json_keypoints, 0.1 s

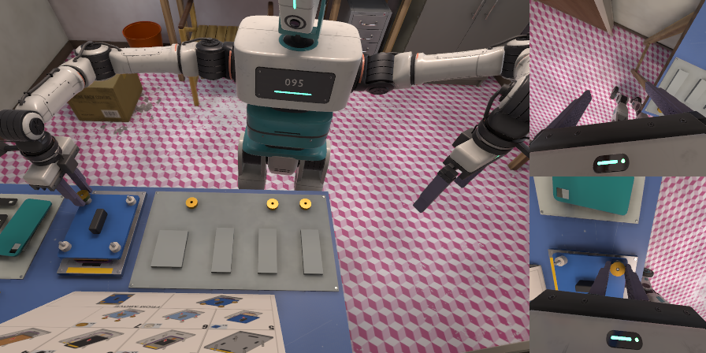R 421 -544 71, 0 0 -100, -100 -3 0, 33. L 399 354 216, 0 0 -100, 58 -82 0, 128. Base. Camera 797 -23 743, -60 -4 -80, -10 99 3
{"right": {"points": [421.1, -543.9, 191.2, 447.5, -543.1, 71.2, 394.7, -544.9, 71.2]}, "left": {"points": [398.9, 353.9, 336.4, 441.4, 293.5, 216.3, 355.6, 414.1, 216.5]}, "base": [0.0, 0.0, 0.000]}

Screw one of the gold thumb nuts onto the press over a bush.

{"right": {"points": [421.7, -544.8, 191.2, 442.9, -554.9, 71.2, 400.4, -534.7, 71.2]}, "left": {"points": [398.8, 353.9, 336.2, 441.3, 293.5, 216.1, 355.5, 414.1, 216.3]}}
